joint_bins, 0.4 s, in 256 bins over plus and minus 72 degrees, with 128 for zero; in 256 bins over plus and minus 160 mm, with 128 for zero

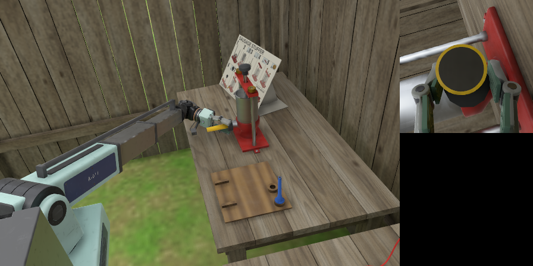R joints 30 72 231 231 -76 -99 32, 658 -597 70, -67 -72 -18, 26 0 -97, 51. Torso joints 656. Base. Camera -569 -367 936, 82 -7 -57, -17 -98 -13

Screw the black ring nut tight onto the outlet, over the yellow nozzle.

128 129 125 125 133 131 134 110 128 128 128 128
